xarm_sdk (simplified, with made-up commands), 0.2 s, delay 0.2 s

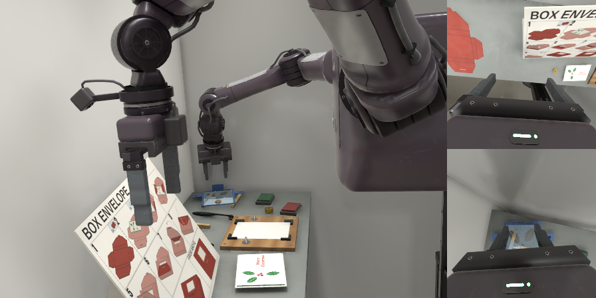R 520 -616 74, 10 -36 -93, -96 -29 1, 54. L 384 267 311, -1 0 -100, 0 -100 0, 110. Base. Camera 167 813 511, 21 -95 -23, -98 -20 -8
right.set_servo_cartesian([519.6, -616.3, 74.2, 179.3, -22.1, -73.0])
right.set_gripper_position(417)
left.set_servo_cartesian([384.0, 267.0, 311.2, -180.0, 0.4, 0.2])
left.set_gripper_position(850)
base.move(0.0, 0.0, 0.0)

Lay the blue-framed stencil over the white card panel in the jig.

right.set_servo_cartesian([521.7, -624.0, 59.3, 179.6, -23.0, -76.3])
left.set_servo_cartesian([383.5, 267.1, 311.3, -180.0, 0.4, 0.2])
base.move(0.0, 0.1, 0.0)
